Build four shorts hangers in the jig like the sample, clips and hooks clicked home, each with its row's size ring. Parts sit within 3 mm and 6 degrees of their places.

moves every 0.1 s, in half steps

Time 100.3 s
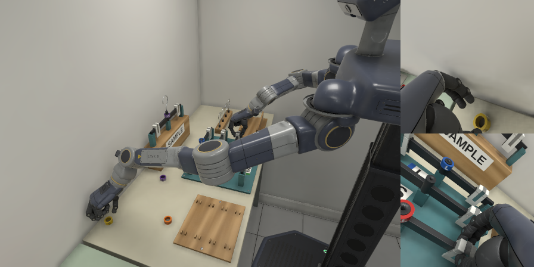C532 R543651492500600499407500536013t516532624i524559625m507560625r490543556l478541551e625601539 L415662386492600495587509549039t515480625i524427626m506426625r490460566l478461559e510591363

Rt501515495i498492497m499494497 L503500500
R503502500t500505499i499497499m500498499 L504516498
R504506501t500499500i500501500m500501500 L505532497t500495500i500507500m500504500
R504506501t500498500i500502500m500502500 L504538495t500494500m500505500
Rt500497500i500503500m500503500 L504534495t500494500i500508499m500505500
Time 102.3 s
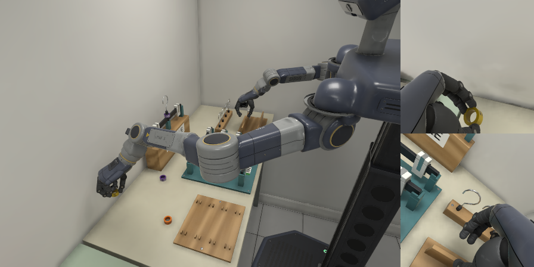C532 R557644532500600500406500535030t515524624i524569626m506569626r490540566l479539559e660591539 L427643394492600497591509540020t514473624i524437625m507438625r490460560l479460554e512579352

R536502598500500500500e540486489 L585498570498520499500r500499497l500499498e506484487
R537502596e532486490 L585498570500520500500e504492493
R536502595 L583498569501522498500e500496497
R536504595 L584500567501522498500r500499499l500499499e497498503
R532508589 L583500569501520498500e497496510
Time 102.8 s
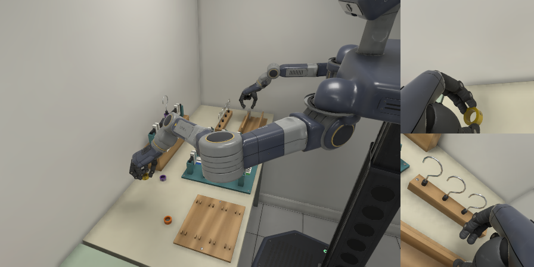C532 R567644559500600500406500535030t515524624i524569626m506569626r490540566l478539559e669589536 L449643414491600498597509521020t514472624i524437625m507438625r490459557l478459552e513576350

R528524567 L583502569500520500500e492496519
R517534542 L583500569500522500500r500498499l500499499e491498524
R507522519 L583500569500522500500e489504529
R503506503 L584500567501520498500e488502537
L584500567500520497500e486502545
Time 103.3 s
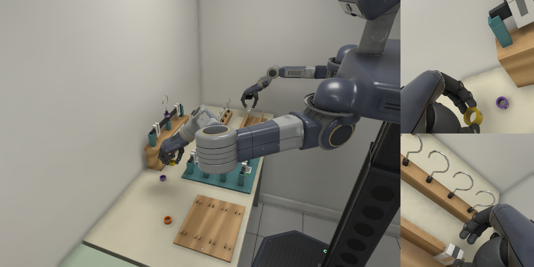C532 R571650570500600500406500535030t515524624i524569626m506569626r490540566l478539559e669592535 L472643433491600500600509502020t514472624i524437625m507438625r490457556l478458551e510576357

L583500566498522499500e486508548
L583498569500522500500e488506552
L583500569501520498500e488506558
L583500566501520498500e490504565
L583500566500522500500e493506567
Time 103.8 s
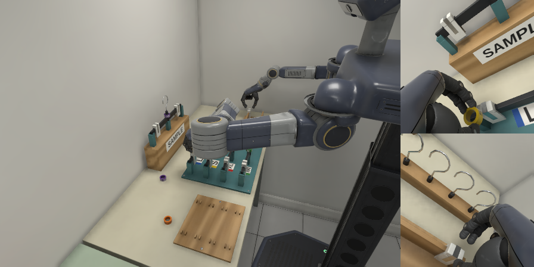C532 R571650570500600500406500535030t515524624i524569626m506569626r490540566l478539559e669593535 L495643452491600502598509482020t514472624i524437625m507438625r490457556l478458551e507577372

L583498566500522500500e497510570
L580498564501520498500e501510571
L567500553501516498500e503506562
L549500538500512500500
L526498519
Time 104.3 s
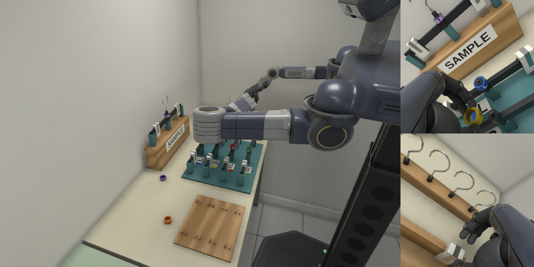C532 R571650570500600500406500535030t515524624i524569626m506569626r490540566l478539559e669593535 L514643469492600503594509466020t514472624i524437625m507438625r490457556l478458551e507579389

hold
L500500497
hold
hold
hold
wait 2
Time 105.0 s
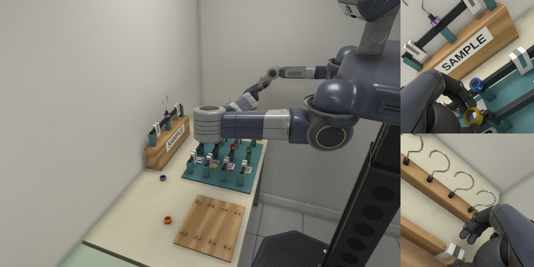C532 R571650570500600500406500535030t515524624i524569626m506569626r490540566l478539559e669593535 L515643469492600503593509465020t514472624i524437625m507438625r490457556l478458551e507579390

R498496496 L499500494
L498500493
hold
hold
hold
